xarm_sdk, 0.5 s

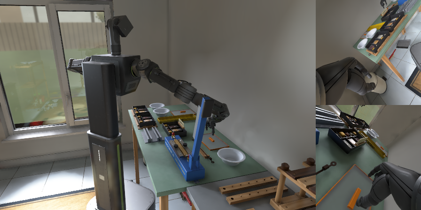R 280 -572 67, 1 1 -100, 67 75 1, 42, tips 12 2 104, 13 76 105, 5 37 62, -8 34 55, -18 33 50. L 424 442 141, 0 0 -100, -50 86 0, 5, tips 12 -26 104, 13 -52 106, 5 -36 63, -9 -34 55, -18 -33 50. Base. Camera -903 -905 652, 81 50 -32, 52 -86 -2
right.set_servo_cartesian([279.9, -571.6, 67.3, 179.3, 0.1, 138.2])
right.set_gripper_position(438)
right.move_thumb(12.1, 2.2, 104.5)
right.move_index(12.7, 76.1, 105.2)
right.move_middle(5.4, 36.5, 62.3)
right.move_ring(-8.0, 33.9, 55.0)
right.move_little(-18.0, 32.8, 49.8)
left.set_servo_cartesian([424.1, 441.9, 140.6, 179.9, -0.2, -149.8])
left.set_gripper_position(57)
left.move_thumb(12.5, -26.1, 104.1)
left.move_index(13.3, -51.9, 105.6)
left.move_middle(5.4, -36.2, 62.7)
left.move_ring(-8.5, -33.7, 55.1)
left.move_little(-18.2, -32.9, 49.7)
base.move(0.0, 0.0, 0.0)

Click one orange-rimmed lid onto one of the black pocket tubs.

right.set_servo_cartesian([266.2, -591.0, 64.8, 179.6, -0.4, 137.5])
right.set_gripper_position(436)
right.move_thumb(12.3, 2.5, 104.4)
right.move_index(12.7, 75.8, 105.2)
right.move_middle(5.3, 36.6, 62.0)
right.move_ring(-8.1, 34.0, 54.6)
right.move_little(-17.9, 32.8, 49.9)
left.set_servo_cartesian([424.0, 441.9, 140.5, 179.9, -0.2, -149.8])
left.move_thumb(12.5, -26.0, 104.1)
left.move_middle(5.4, -36.2, 62.8)
left.move_ring(-8.6, -34.4, 55.2)
left.move_little(-18.0, -33.0, 49.7)
base.move(0.2, 0.0, 0.0)
